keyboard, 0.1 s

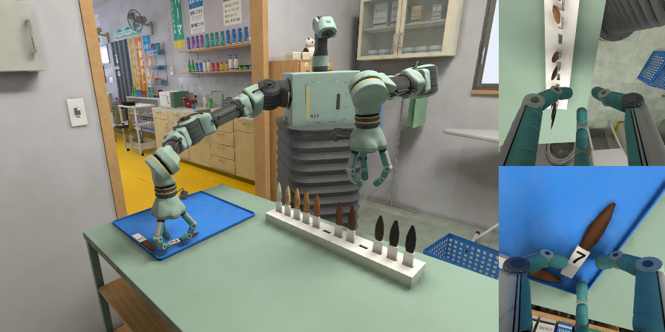R -241 469 791, 1 100 -2, 66 -2 -75, 44, tips 0 -31 133, 25 15 132, -26 15 133. L 307 287 776, 10 99 6, 15 -8 99, 34, tips 0 26 147, 21 -13 146, -21 -12 146. Base. Camera 487, -1 29 96, 100 3 0

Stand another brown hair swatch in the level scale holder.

R> f1 x1
